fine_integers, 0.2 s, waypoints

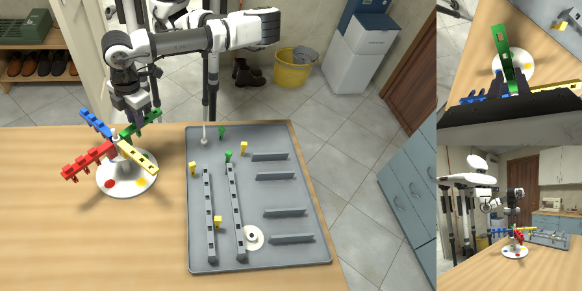R 594 -108 183, 0 -1 -100, 71 70 -1, 26. Base. Camera 1158 36 761, -62 11 -78, 10 99 5
59440,-10810,18275,-12119,-28965,99,2574,0,0,0

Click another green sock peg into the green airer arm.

59505,-10182,20458,-12141,-29006,125,2574,9,-35,-3
